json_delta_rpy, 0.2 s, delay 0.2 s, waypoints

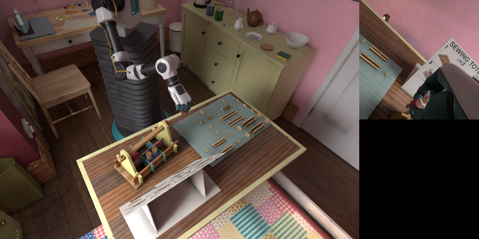R 542 -442 244, 0 -3 -100, 90 -45 1, 3, tips 15 33 124, 16 58 125, 7 45 63, -10 42 56, -22 42 51. Base. Camera 773 -1116 966, -23 63 -74, 93 37 3

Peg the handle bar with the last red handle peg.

{"arm": {"position": {"x": -59.1, "y": -145.5, "z": 13.2}, "rotation": {"roll": -0.2, "pitch": 0.2, "yaw": 1.3}, "grip": 0.00, "thumb": {"thumb_x": 0.8, "thumb_y": 11.1, "thumb_z": -2.9}, "index": {"index_x": 1.7, "index_y": -11.2, "index_z": -3.9}, "middle": {"middle_x": 0.0, "middle_y": 0.1, "middle_z": 0.0}, "ring": {"ring_x": -0.9, "ring_y": -0.2, "ring_z": -0.2}, "little": {"little_x": 0.6, "little_y": -0.8, "little_z": 0.6}}}
